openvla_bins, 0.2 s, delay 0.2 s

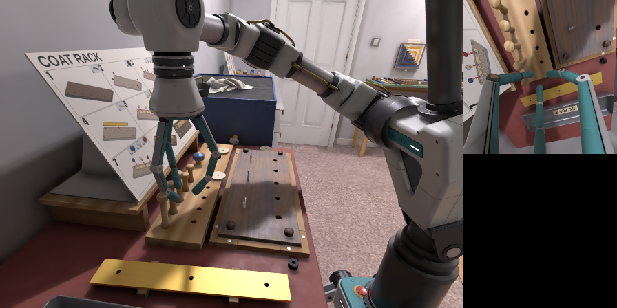R -90 66 453, -2 91 42, 57 36 -74, 31, tips 0 -22 199, 19 11 199, -19 11 199. Base. Camera 362, 3 -91 -42

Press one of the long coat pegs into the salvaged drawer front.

124 130 128 127 127 128 46 128 128 128 128 128 128 128 128 128 128 128 128
